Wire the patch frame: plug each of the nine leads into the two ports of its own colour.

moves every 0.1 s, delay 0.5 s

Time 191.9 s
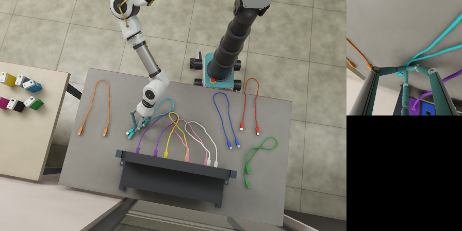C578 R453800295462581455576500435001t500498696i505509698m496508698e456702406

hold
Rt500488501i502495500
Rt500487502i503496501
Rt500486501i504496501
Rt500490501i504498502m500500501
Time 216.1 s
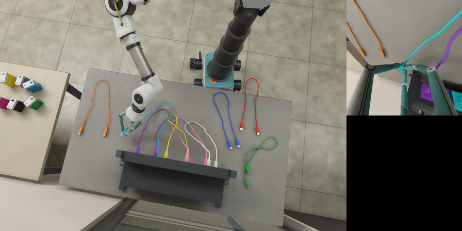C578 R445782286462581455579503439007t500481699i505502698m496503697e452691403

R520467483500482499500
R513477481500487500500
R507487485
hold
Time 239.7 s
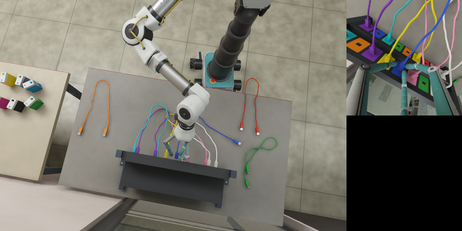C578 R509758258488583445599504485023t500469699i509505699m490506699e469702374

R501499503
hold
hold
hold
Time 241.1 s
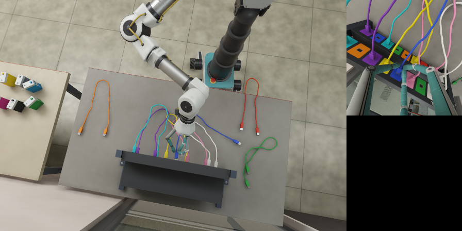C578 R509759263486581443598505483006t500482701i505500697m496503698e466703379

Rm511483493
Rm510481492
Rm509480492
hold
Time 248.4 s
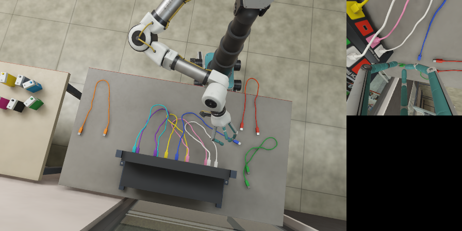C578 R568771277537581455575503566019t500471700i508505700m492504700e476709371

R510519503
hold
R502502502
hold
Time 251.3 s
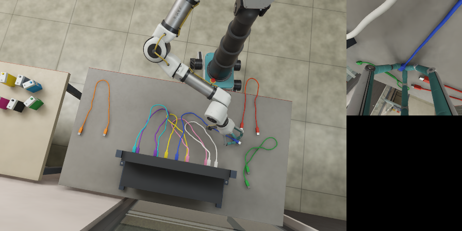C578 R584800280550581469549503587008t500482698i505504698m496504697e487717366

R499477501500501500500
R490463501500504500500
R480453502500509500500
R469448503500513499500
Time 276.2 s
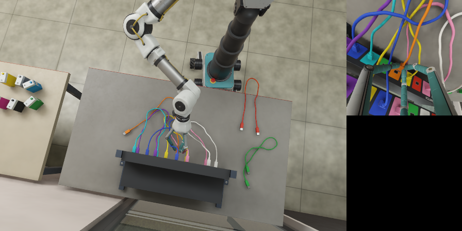C578 R510782265495578438600498490007t500480698i505502698m496502697e467712387

R500499490
R499499491
R499498493
hold
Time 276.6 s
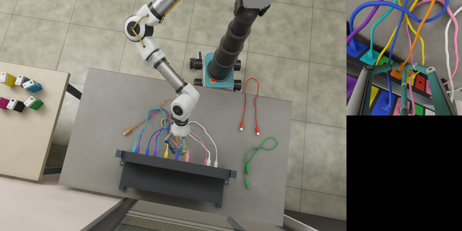C578 R508782261496579439599497489007t500480698i505502698m496502697e468711385

hold
hold
R501497496502500504500
R502497495503501507500
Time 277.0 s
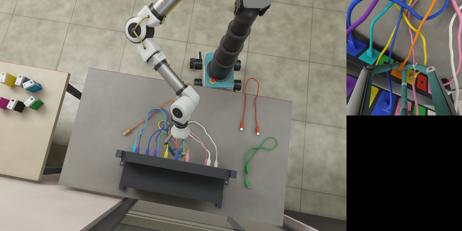C578 R508783259496579439599497489007t500480698i506501698m497502697e469711383

R501497495502501503500
R500497495500501497500
R499496496499500496500
R499497496500500499500
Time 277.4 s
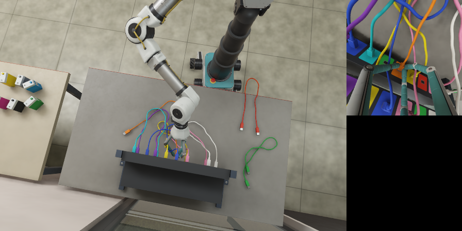C578 R508782259495579439599497489007t500480698i506501698m497502696e470711382

hold
R501498496500499502500
hold
R500498497
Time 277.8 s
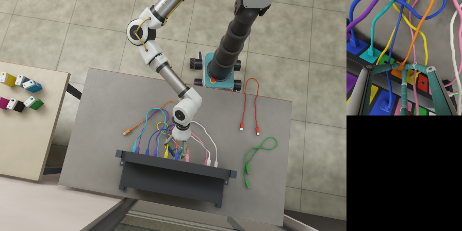C578 R508782258494580441599498487007t500479698i507501698m498502696e471711381

hold
hold
Rt500488500i507504500m489506503
Rt500489500i508505500m487508504
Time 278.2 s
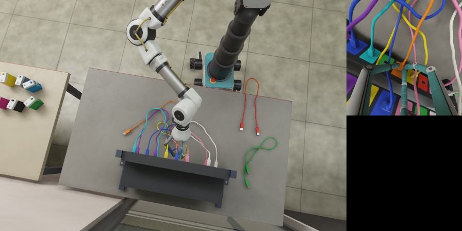C578 R508782258493581441599499487008t500479698i507501698m498502696e471711380

Rt500488500i508505499m486508504
Rt500496500i505503500m489507502
Rt500501501i499499501m494504501
Rt500503501i496498501m499502500
Rt500502501m504498499
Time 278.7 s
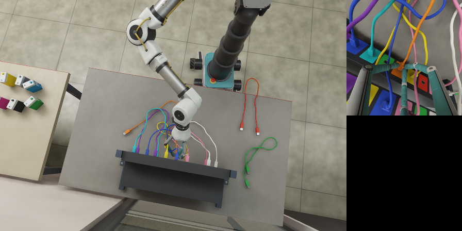C578 R508782258493580441599499487021t500472698i511503697m490505698e471711380

Ri497498500m508496498
Rm511493497
Rm506496499
Ri498499499m499500500
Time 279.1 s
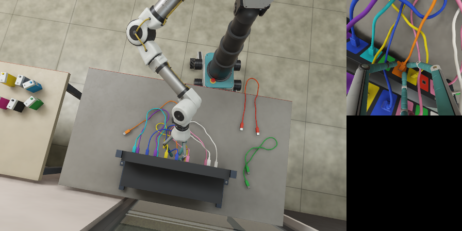C578 R508782258493580441599499487026t500472698i513505698m486508699e471711380

Rm494503501
Rm492504502
Ri498500500m497502501
R501499503500501500500m501500500
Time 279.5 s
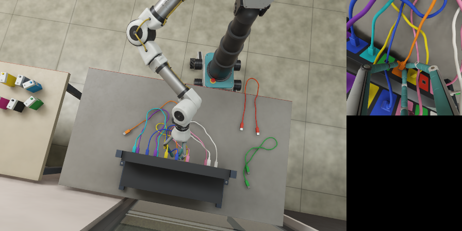C578 R508782257493580441599499488017t500473698i512503698m495503697e471711380

R502500508501502500500i497499500m504498499
R502501513501503500500
R502501516501503500500i500499500m501499500
R502501515501503500500i502500500
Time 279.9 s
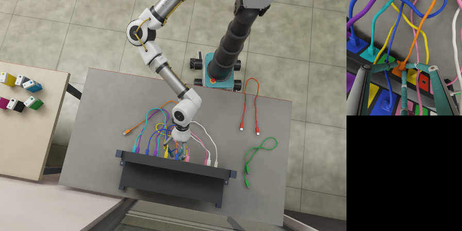C578 R508782257493580441599499488022t500473698i511503698m489506699e471711380

Ri503500500
R501500505
Ri501500500
hold
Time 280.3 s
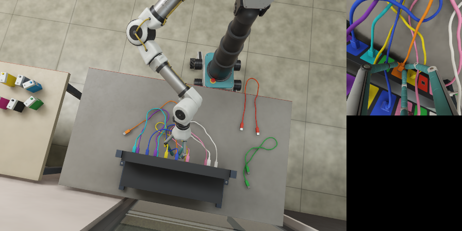C578 R508783260492581442599499485018t500473698i508503698m492505698e470712382

hold
Rt500507502i489497498m509494497
Rm513492496
Rt500509501m514492495
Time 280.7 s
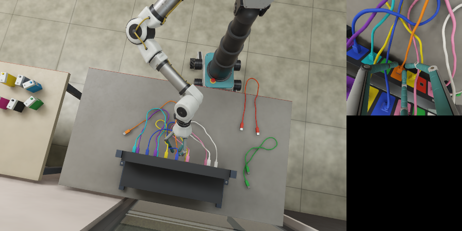C578 R508783263490581442599499483020t500473698i511503698m491505698e470712383

Rt500512499m515492494
Rt500512498i496500499m510495496
Rt500513498m506496498
Rm505494497
Rm509489494
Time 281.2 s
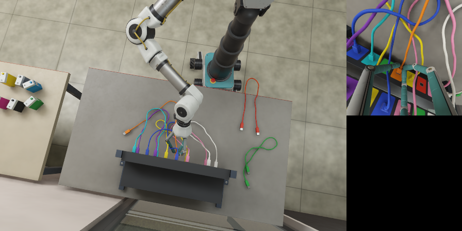C578 R508783263491581442599499483007t500481700i504500697m495503698e470712383

Rm512485493
Rm511483492
Rm510481492
Rm509480492
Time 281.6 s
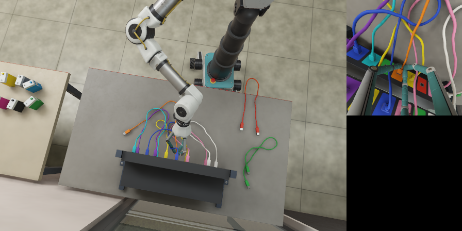C578 R508783263490581442599499483005t500486701i504502698m495506699e470712383

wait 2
R502498498
R503498495
R502498492
R501497488
R499497483m505496498
R498495478m507494496
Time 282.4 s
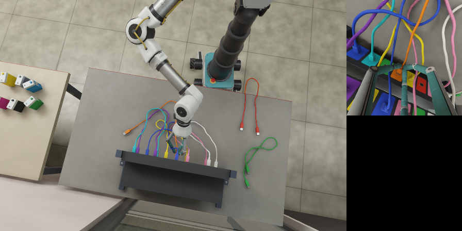C578 R508783263491581442599499483005t500484702i505500698m496504698e470712383

R498495478m510490495
R500494482m512486493
R501499490m511483493
R501499495m510481492
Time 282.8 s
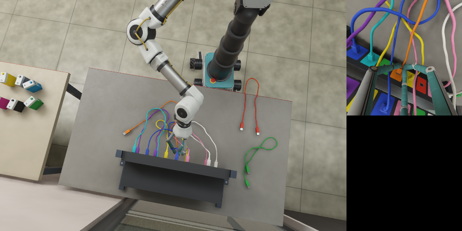C578 R509783262490582444598500483005t500484701i505500698m497504698e471712381

R502499499
R502499501
R502499501
Rm504496498
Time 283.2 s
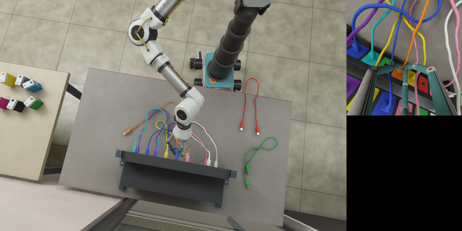C578 R508783261490582444598500482004t500486701i506501698m497505697e472712379

hold
hold
Rm504495498
hold
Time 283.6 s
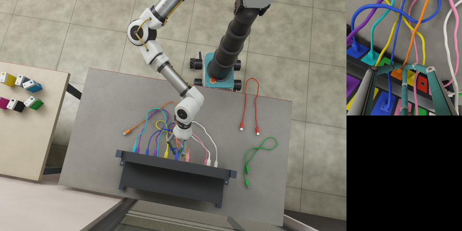C578 R509783261490581443598500482004t500484701i505500698m496503697e471712381

Rt500492499i503502502m497499502
Rt500494498
Rt500494497
Rt500492498m496499501
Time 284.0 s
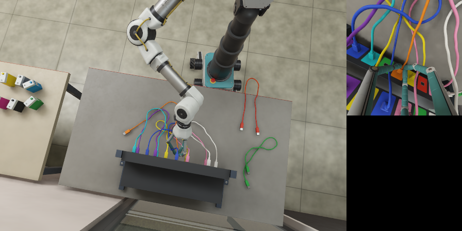C578 R508783261490581443598500483005t500486701i504502698m496505698e471712381

Rt500486501m498499500
Rt500490503
Rm498499500
hold
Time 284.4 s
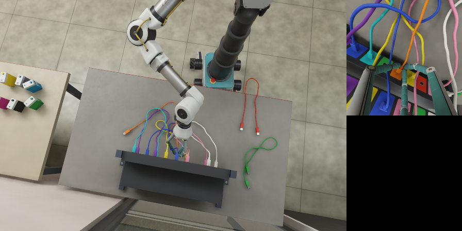C578 R509783261491581443599499483011t500480699i507503700m494505700e471713381

hold
Ri500501500
Rm498499501
hold
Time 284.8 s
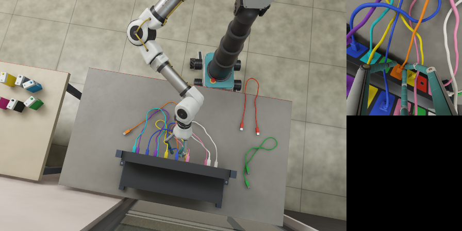C578 R509783261491581442599499483019t500469700i507504700m493504699e471712381

hold
R502492507
R504484514m498499500
R506473523m498498499
R508464528m501499499
R506453525t500502499m502501500
R504445518500500500500
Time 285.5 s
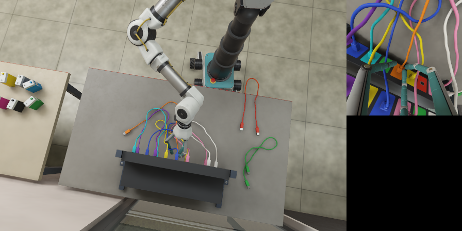C578 R509782261490581442599499483020t500469701i507504700m492504700e471712381

R498440511500501500500t500502499
R490441509500502500500
R473456512500506500500
R456474515500509501500
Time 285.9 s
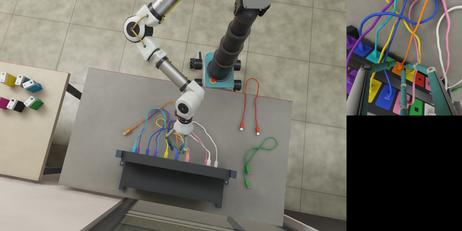C578 R510774267491581442599499483021t500468701i507504700m491503699e466708385

R443490519501512501500
R438497519500513501500
R436498519500513501500
R436499519500513501500e481470529
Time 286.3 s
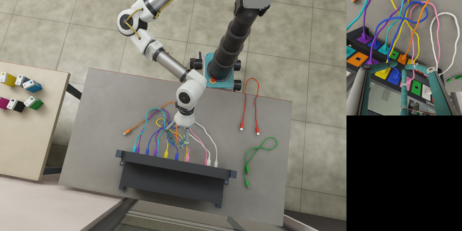C578 R509756271490581442598499482018t500472699i507504700m492504700e461700387

R436498519500513501500
R436499519501513501500
R436500519501514501500
R438504518500514501500
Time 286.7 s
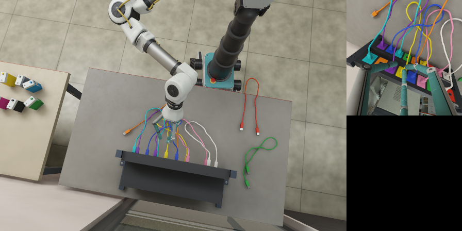C578 R490752277482581444595500469018t500471700i507505700m492504700e454693396

R448519515500515501500
R459536511500515501500
R473553507501514501500
R483562504500514501500
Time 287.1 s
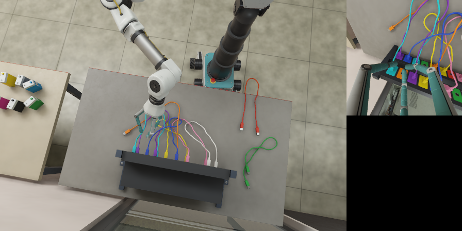C578 R468752283474581448590501456018t500471700i507505700m492504700e449684404

R488565503500513501500
R491563503500512501500
R493553503500509501500
R496541502500506501500
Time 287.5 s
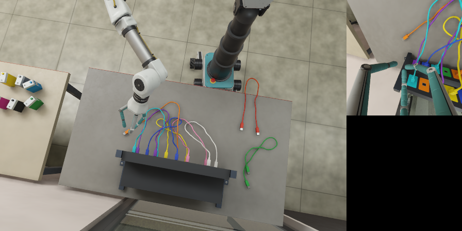C578 R451760287465581453581501442018t500471700i507504700m492504700e449684406

R499524502
R501511501
R501502501
hold
